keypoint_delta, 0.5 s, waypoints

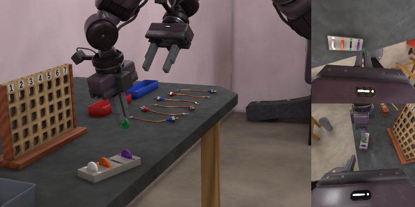R -5 232 1246, -37 70 -61, -85 0 52, 48. L -87 324 1122, 16 97 19, 62 -25 74, 5. Camera 439, -1 25 97, 100 3 0

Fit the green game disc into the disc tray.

R500498500501501500501501500 L501536497461514450464501459
